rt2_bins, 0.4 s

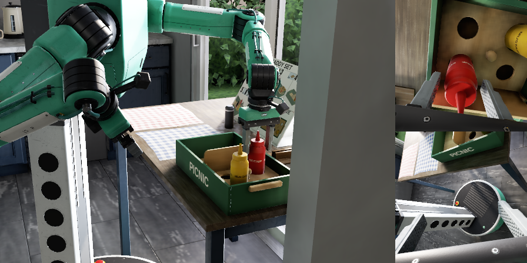R 219 -466 292, 10 74 -66, 62 -57 -54, 110. L 513 -96 127, -1 1 -100, -87 -49 0, 62. Base. Camera 477 -1405 630, -10 94 -33, 99 11 1

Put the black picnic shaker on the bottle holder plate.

0 128 128 128 128 128 128 0 123 151 182 128 128 128 111 128 128 128
